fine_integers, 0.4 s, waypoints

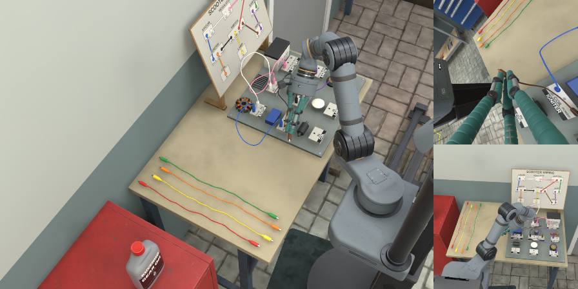R 434 -136 139, -9 66 -75, 100 8 -5, 9. Base. Camera 2 911 1653, 34 -46 -82, -85 -52 -6
43424,-13600,13922,-17257,-18287,-5980,930,0,0,0

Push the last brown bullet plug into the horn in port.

41611,-22526,18822,-14421,-23537,-9042,727,-1,24,3
